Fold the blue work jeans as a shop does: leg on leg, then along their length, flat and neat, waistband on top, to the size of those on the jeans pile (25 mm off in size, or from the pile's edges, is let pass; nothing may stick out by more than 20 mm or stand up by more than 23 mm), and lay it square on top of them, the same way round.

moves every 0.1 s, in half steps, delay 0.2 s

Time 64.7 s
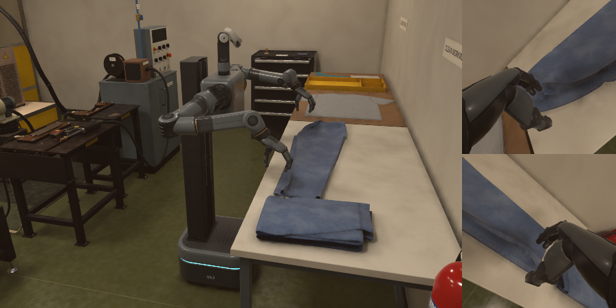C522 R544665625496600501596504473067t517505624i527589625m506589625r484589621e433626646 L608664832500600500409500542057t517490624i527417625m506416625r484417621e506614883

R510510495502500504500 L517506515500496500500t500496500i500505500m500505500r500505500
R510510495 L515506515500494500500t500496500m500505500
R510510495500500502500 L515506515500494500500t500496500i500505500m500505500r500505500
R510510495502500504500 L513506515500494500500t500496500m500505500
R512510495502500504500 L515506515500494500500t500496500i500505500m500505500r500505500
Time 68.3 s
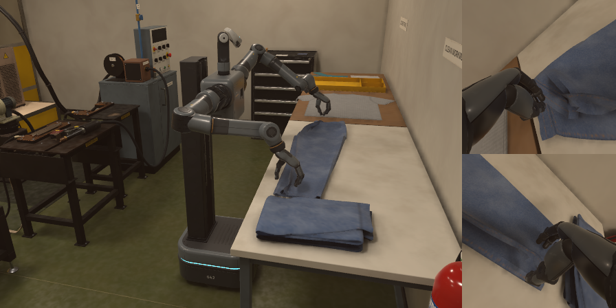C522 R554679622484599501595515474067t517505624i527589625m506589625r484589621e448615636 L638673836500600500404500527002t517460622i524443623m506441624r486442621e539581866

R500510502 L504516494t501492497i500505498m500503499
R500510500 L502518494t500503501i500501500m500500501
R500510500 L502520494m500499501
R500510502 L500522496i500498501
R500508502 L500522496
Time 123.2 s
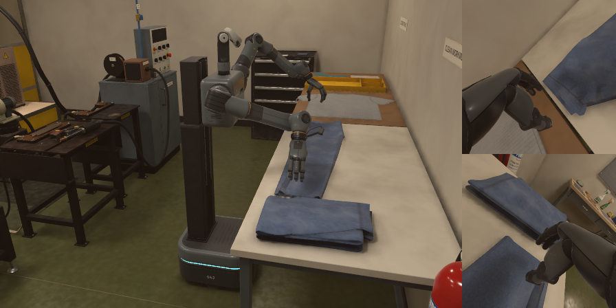C522 R564671611500600501473501404062t517507624i527586625m506586624r484587621e484597630 L630656859500600500410500543062t516493624i527414625m506414624r484414621e533566858

R500530492
R498528496
R500524498
R500522498
R500520498
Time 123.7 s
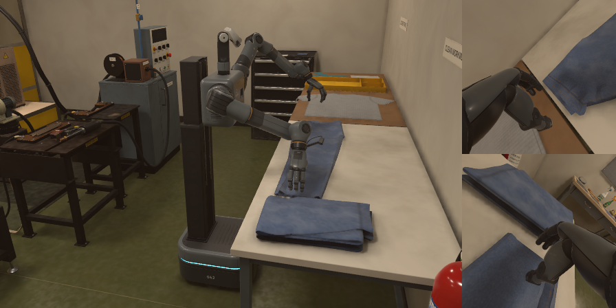C522 R564680609500600501473501404062t517507624i527586625m506586624r484587621e486599630 L630656859500600500410500543062t516493624i527414625m506414624r484414621e533566858

R500518498
R498514498
R498510498
R500506500
hold
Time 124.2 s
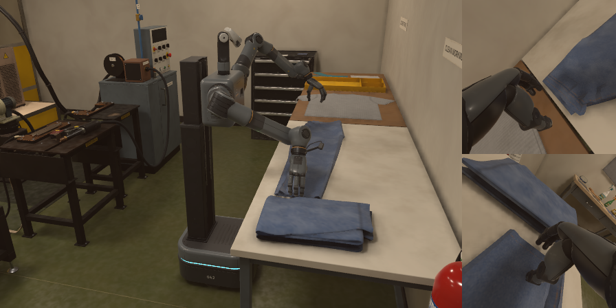C522 R564684608500600501473501404062t517507624i527586625m506586624r484587621e487600629 L630656859500600500410500543062t516493624i527414625m506414624r484414621e533566858

hold
hold
R500506500
R500510500
R500508500
hold
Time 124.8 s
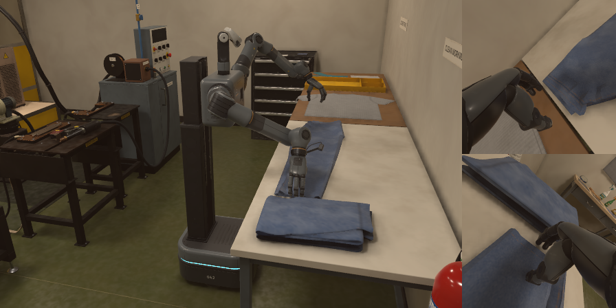C522 R564686608500600501473501404062t517507624i527586625m506586624r484587621e488601629 L630656859500600500410500543062t516493624i527414625m506414624r484414621e533566858

hold
hold
R500502500
R500504500
R500504500
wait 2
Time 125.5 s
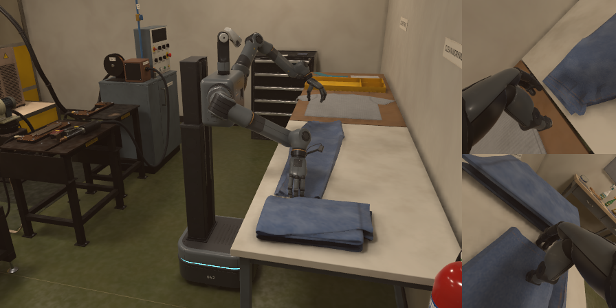C522 R564687608500600501473501404062t517507624i527586625m506586624r484587621e488601629 L630656859500600500410500543062t516493624i527414625m506414624r484414621e533566858

R500502500
R500504500
hold
hold
R500504500
R500506500
Rt501500499
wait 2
Rt501500500
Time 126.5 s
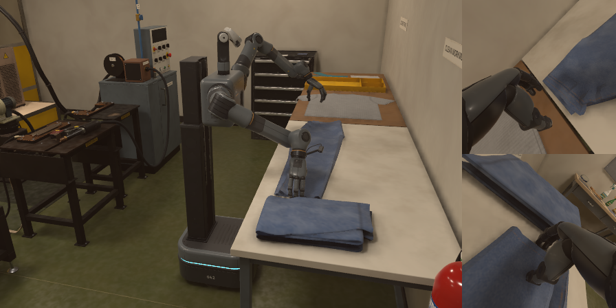C522 R564687608501600501473501404062t516507623i527586625m506586624r484587621e488602629 L630656859500600500410500543062t516493624i527414625m506414624r484414621e533566858

hold
R500506500t501500501
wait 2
R500508498
Rt502500501
hold
Rt501502500i500498500m500498500r500498500
R500508502t501504500m500499500r501494500
R500508504t501500500m500498500r500498500
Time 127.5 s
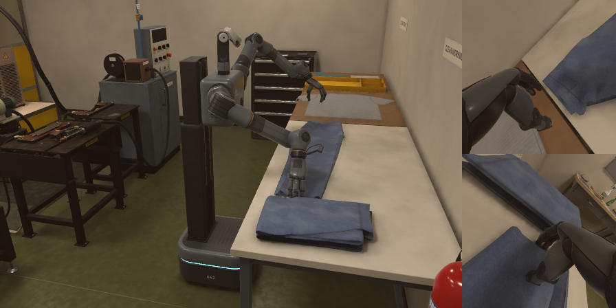C522 R564687608501600502473502404062t516507624i527586625m506586624r484587621e488602629 L630656860500600500410500543062t516493624i527414625m506414624r484414621e533566858

R500508504t501500500i500500499m500499500r500497500
R500508504t501504500i500498500m500498500r500496500
R502508504t501509500i500495500m500497500
R502508504t501513499i499493500m500496500r500496500
R500508504t501512499i499493499m500495499r500497500
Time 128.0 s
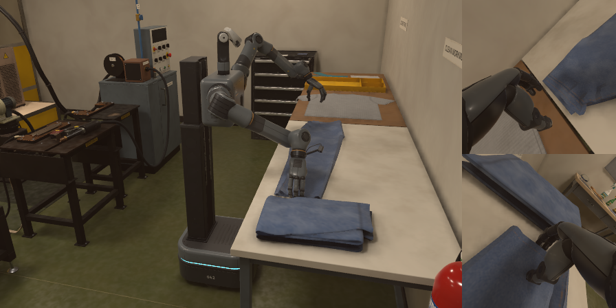C522 R565687609501600502473502404057t517510624i527583625m506583624r484580621e488602629 L630656860500600500410500543062t516493624i527414625m506414624r484414621e533566858

R500508502t501512499i500494500m500495500r500496500
R500508500t501511499i500494500m500495500r500495500
R500508500t501511499i500495500m500495500r500495499
R500508502t501511498i500495499m500495499r500495499
Rt501511498i500495499m500496499r500496500
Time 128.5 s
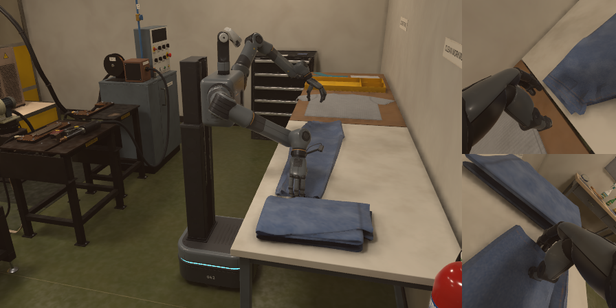C522 R565687610501600502473502404040t516518623i526573624m506576624r485575621e489602629 L630656860500600500410500543062t516493624i527414625m506414624r484414621e533566858

R500506500t501511499m500496500r500496500
R498506502i500497500
R498506502t501509499i500497500m500497500r500497500
R500506502t501509499i500496500m500497500r500496500
Rt501509499i500496500m500496500r500496500
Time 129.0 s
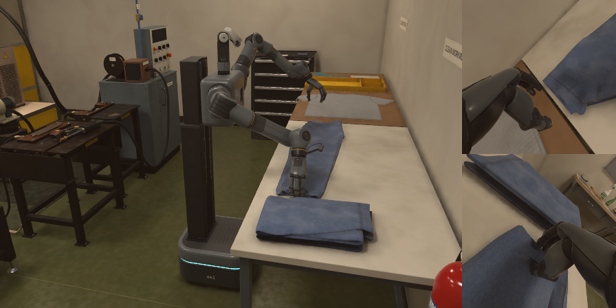C522 R565687612501600501473502404028t517525623i525568624m506571624r485569621e489602629 L630656860500600500410500543062t516493624i527414625m506414624r484414621e533566858

R500506500
R498508500t501507499m500497500r500496500
Rt501505499
Rt500503500r500497500
Rt500502500r500497500
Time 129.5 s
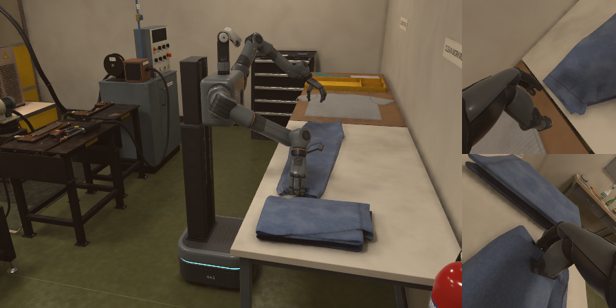C522 R566687612501600501473501404022t517527623i525565624m506567624r486564621e489602629 L630656860500600500410500543062t516493624i527414625m506414624r484414621e533566858

Rt500502500i500500501
R498508500t500501500i500501500r500500499
R500506502t500500501i500501500m500501500r500503500
Rt500504499i500498499m500499500r500499500
R500506502t500509498i500496499m500498499
R500506504t501512497i500494499m500497499
hold
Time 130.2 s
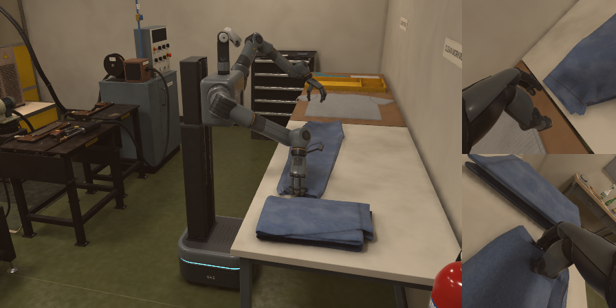C522 R566687612501600501473501404021t517528623i525565624m506566624r486563621e489602629 L630656859500600500410500543062t516493624i527414625m506414624r484414621e533566858

Rm500498500r500498500
R500504500i500496499m500497500
R500504502t501509498
R500504502r500498499
R500504502t501509498i500496499
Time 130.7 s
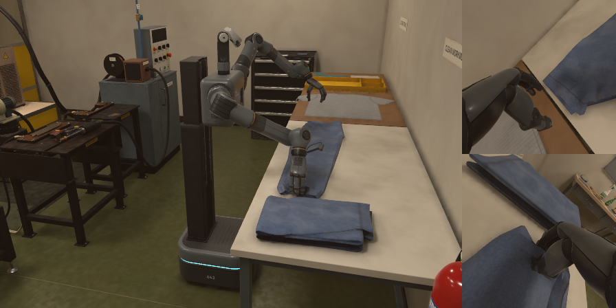C522 R566687613501600501473501404015t517532623i525562624m506564624r486561622e490602629 L630656860500600500410500543062t516493624i527414625m506414624r484414621e533566858

R500504502m500497499r500498500
R502504502r500498500
R502502502t500508498i500495499
hold
Rt501508498m500498500r500498500
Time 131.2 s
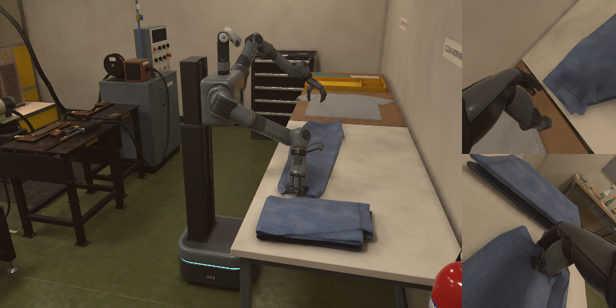C522 R566687614500600501473501404012t517534623i525562624m506563624r486560621e490602629 L630656859500600500410500543062t516493624i527414625m506414624r484414621e533566858

hold
Rt501508498i500496499m500497500
Rr500498500
R500504500t501509498i500495499
R500502502m500497499
R500494502r500498499
R500486504t501509497i500495499r500497499
R502482504m500497499
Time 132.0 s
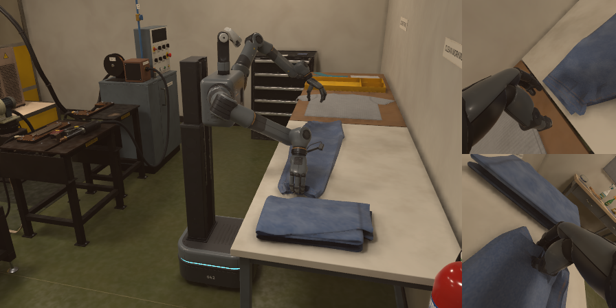C522 R566686614500600501473501404009t517535623i525559624m506561624r486558621e490602629 L630656859500600500410500543062t516493624i527414625m506414624r484414621e533566858

R502480504t501509497
R502478504i500495498
R502478504m500497499
R502478504
R500478504
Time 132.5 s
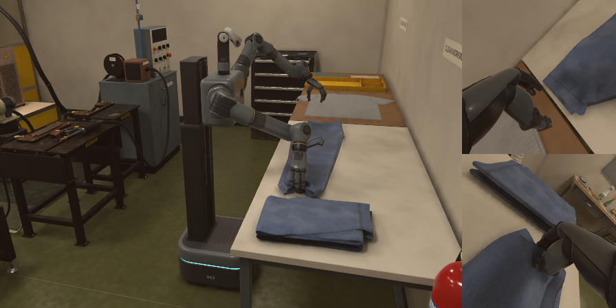C522 R566681615500600501473501404008t517535623i525558624m506561624r487556621e489600629 L630656859500600500410500543062t516493624i527414625m506414624r484414621e533566858

R500478504
R502478504
R502478504m500497499
R500480504
R500486502
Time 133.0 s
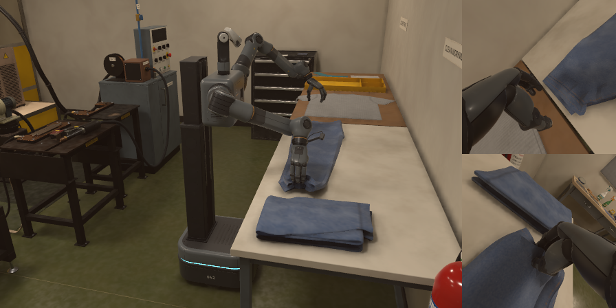C522 R567675616500600501473501404008t517535623i525558624m506561624r487556621e488599630 L630656859500600500410500543062t516493624i527414625m506414624r484414621e533566858

hold
hold
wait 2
R503484510
R505466522
R506460526
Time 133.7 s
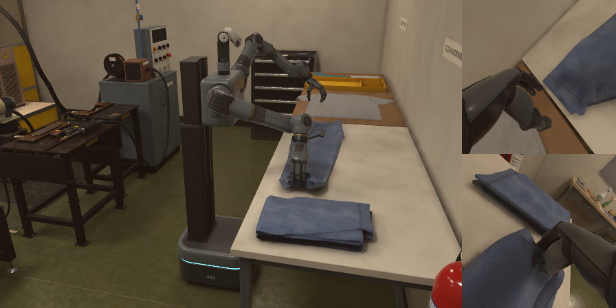C522 R567673617500600501473501404008t517535623i525558624m506560624r487556621e487598630 L630656859500600500410500543062t516493624i527414625m506414624r484414621e533566858

R506462528
R508464531e508490502
R508466531e510490503
R510468531e512490503
R510470533
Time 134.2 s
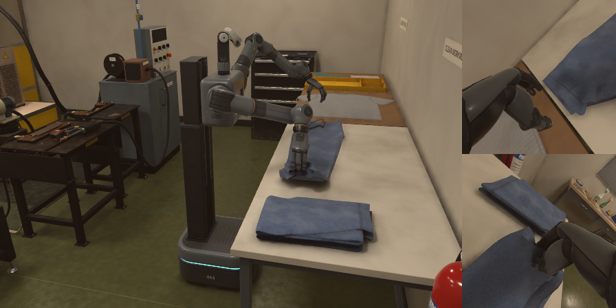C522 R569663625501600501473501404007t517535623i525558624m506560624r487556621e489595630 L630656859500600500410500543062t516493624i527414625m506414624r484414621e533566858

R510470535
R510470537
R510470539
R510468539
R510470541
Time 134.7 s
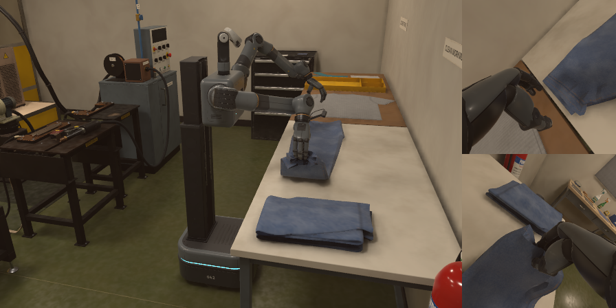C522 R572655634501600501473501404007t517535623i525558623m506560624r487556621e493594631 L630656859500600500410500543062t516493624i527414625m506414624r484414621e533566858

R512472543
R513476545
R512480543
R511484545
R511490547e533486512
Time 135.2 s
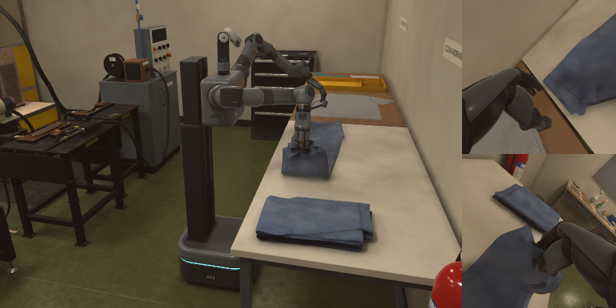C522 R575648645501600501473501404007t517535623i525558623m506560624r487556621e500593632 L630656859500600500410500543062t516493624i527414625m506414624r484414621e533566858

R513494547e533480514
R513496547e535482516
R513500549e537482518
R513500549e537480520
R513500551e537478522
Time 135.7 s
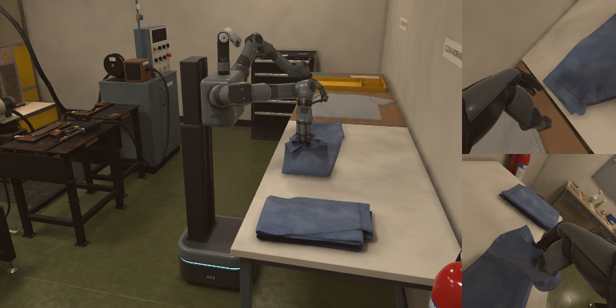C522 R578646658501600501473501404007t517536623i525558623m506560624r487556621e510589636 L630656859500600500410500543062t516493624i527414625m506414624r484414621e533566858

R513498551e537474526
R515498553e536474528
R515498553e536474530
R513498551e536474532
R513500551e534472536
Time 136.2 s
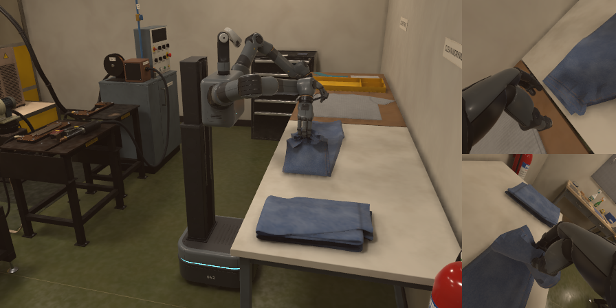C522 R582646672501600501473501404007t517536623i525558623m506560624r487556621e520583644 L630656859500600500410500543062t516493624i527414625m506414624r484414621e533566858

R513504553e534472538
R515506553e536474542
R515512553e535472548
R513520553e533470554
R513524553e533470558
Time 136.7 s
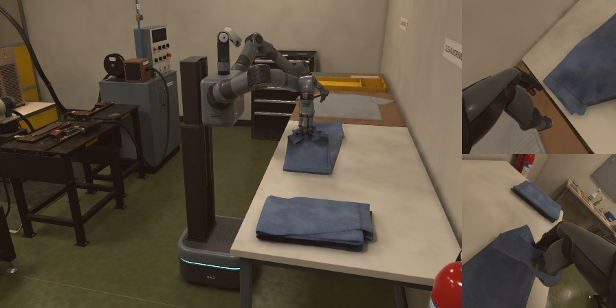C522 R586647687500600501473501404007t517536623i525558623m506560624r487556621e529575655 L630656859500600500410500543062t516493624i527414625m506414624r484414621e533566858

R513528553e532470564
R513530551e532480562
R513530549e533500550
R513530547e532514538
R511530545e530518536
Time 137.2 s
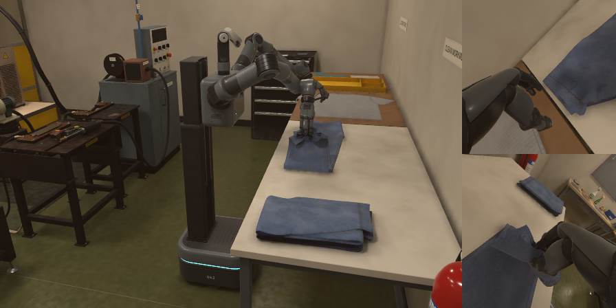C522 R590655701500600501473501404007t517536623i525558623m506560624r487556621e539570671 L630656859500600500410500543062t516493624i527414625m506414624r484414621e533566858

R510528543500500500500
R510528541
R512526537498500500500e523506551
R510528535496500502500e518496561
R508528537e517500561
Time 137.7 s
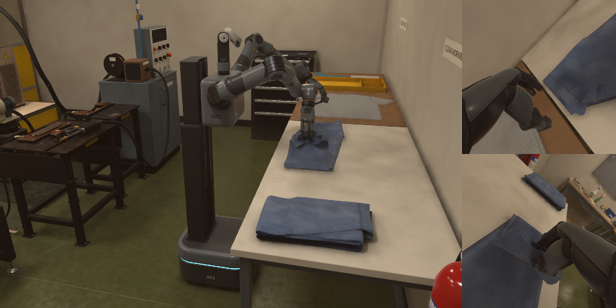C522 R594663712500600500473500404007t517536623i525558623m506560624r487556621e546574682 L630656859500600500410500543062t516493624i527414625m506414624r484414621e533566858

R508528535498500500500e515506555
R508528533498500500500e513510551
R508528531498500500500e513516547
R508530529496498500500e514520543
R507528524e512520537
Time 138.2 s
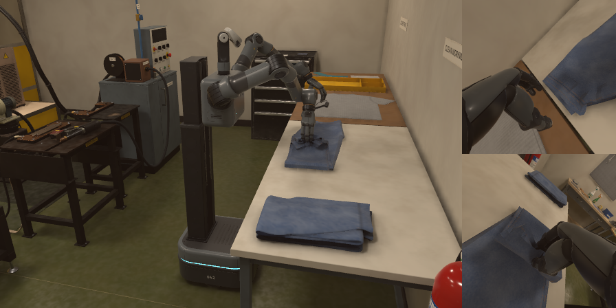C522 R596671722499600497473497404007t517536623i525558623m506560624r487556621e550576697 L630656859500600500410500543062t516493624i527414625m506414624r484414621e533566858

R503518516
R500506506500500500500
hold
hold
hold
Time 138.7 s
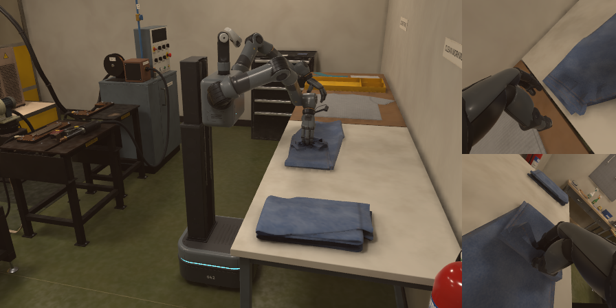C522 R597676726499600495473495404007t517536623i525558623m506561624r487556621e552579702 L630656859500600500410500543062t516493624i527414625m506414624r484414621e533566858

hold
R502502506
R503506512502500500500
R503508514
R505508516502500498500
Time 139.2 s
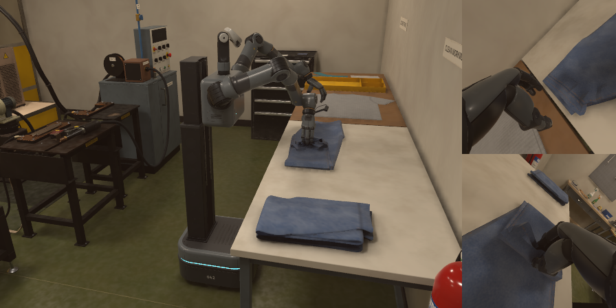C522 R598677727499600496473495404007t517536623i525558623m506561624r487556621e552580703 L630656859500600500410500543062t516493624i527414625m506414624r484414621e533566858

R505508516502500498500
R503510516e501506514
R503508514504500500500e501504514
R505508516
R505508516502500498500
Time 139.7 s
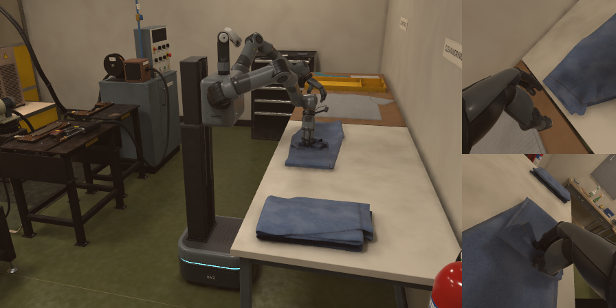C522 R599679732499600498473497404007t517536623i525558623m506561624r487556621e553582706 L630656859500600500410500543062t516493624i527414625m506414624r484414621e533566858

R503510516502500498500
R503510516504500498500
R503508514
R504504508
R502502504
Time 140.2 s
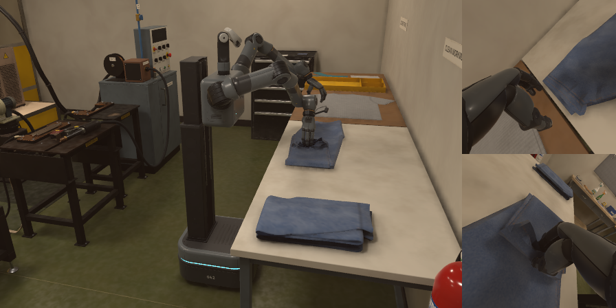C522 R600682736500600500473500404007t517536623i525558623m506560624r487555621e554585708 L630656859500600500410500543062t516493624i527414625m506414624r484414621e533566858

hold
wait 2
R502500506
R501500510
R502500508
Ri500496499
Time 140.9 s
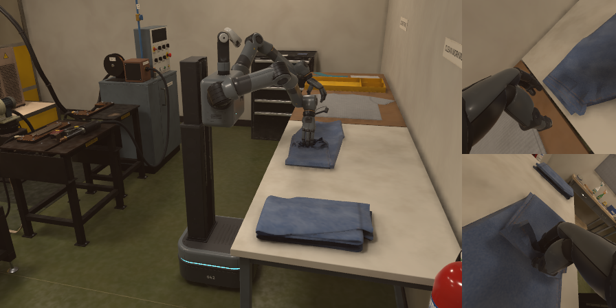C522 R600682737500600500473500404007t517536623i525558623m506560624r487555621e554586710 L630656859500600500410500543062t516493624i527414625m506414624r484414621e533566858

R500500500502500500500t500506499i500498500m500498500r500502500
Rt500499500i500503500m500502500r499506500
Rt499493501i501506501m500505501r499509500
Rt499495501i500504501m500503501r499507501
Rt500490500i501508500m500507500r499510501
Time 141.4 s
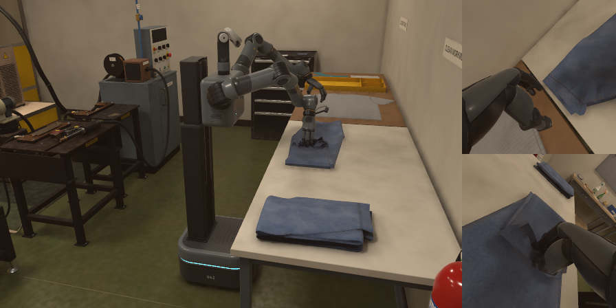C522 R601682738500600501473501404010t517535623i525560624m506561624r486559620e554586709 L630656859500600500410500543062t516493624i527414625m506414624r484414621e533566858

R500500500502500498500t500496500i500502500m500503500r500505500
Rt500493500i501506500m500508500r499507500
Rt500498500i500502500m500502500r500501500
Rt500493500i501507500m500506500r499506500
R500498498502500500500t500498500i500502500m500501500r500501500
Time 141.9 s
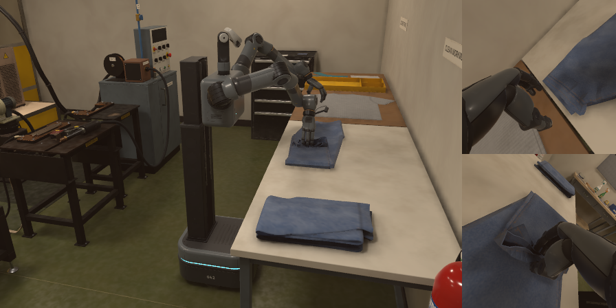C522 R601682738501600502473502404028t517524624i525569625m506570625r485570621e554586709 L630656859500600500410500543062t516493624i527414625m506414624r484414621e533566858

Rt500494500i501506500m500506500r499506500
Rt500498500i500502500m500502500r500502500
Rt500493500i501507500m500507500r499507500
R498498500t500498500i500502500m500501500r500502500
R498498500502500500500t500494500i501506500m500506500r499506500
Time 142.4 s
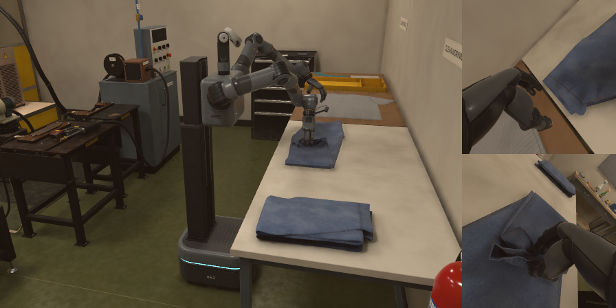C522 R601682738501600503473503404040t517519624i526575625m506575625r485575621e554585708 L630656859500600500410500543062t516493624i527414625m506414624r484414621e533566858

Rt500498500i500501500m500501500r500501500
R500500498t500493500i501506500m500507500r499506500
R500500498t500498500i500502500m500502500r500502500
Rt500494500i501506500m500506500r499506500
R500498500502500498500t500498500i500502500m500502500r500502500
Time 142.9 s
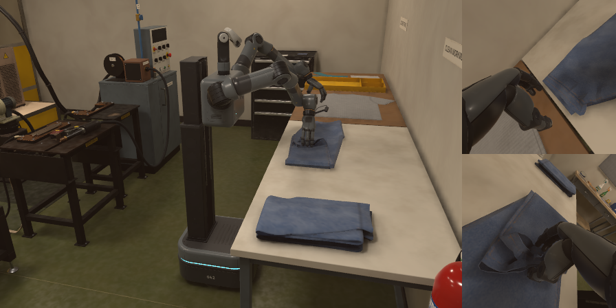C522 R600682738501600503473503404054t516511624i527582625m506582625r484582621e554585708 L630656859500600500410500543062t516493624i527414625m506414624r484414621e533566858

Rt500493500i501507500m500507500r499507500
R498498498t500498500i500502500m500502500r500502500
R498498498t500493500i501506500m500506500r499506500
R500498498t501489500i501510500m500510500r499510500
R500500498502500500500i501510500m500510500r499510500
